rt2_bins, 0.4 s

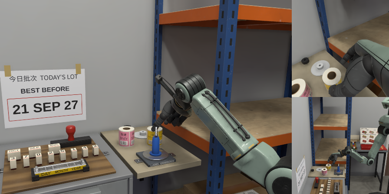R 621 346 964, 40 47 -79, 76 -65 0, 47, tips 20 11 149, 19 102 150, 7 53 89, -14 49 80. Base. Camera -319 548 1270, 97 -14 -21, -14 -99 2

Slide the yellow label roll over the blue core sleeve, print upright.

0 138 140 108 128 128 128 155 128 128 128 128 127 129 129 128 128 128 127 128 128 128 128
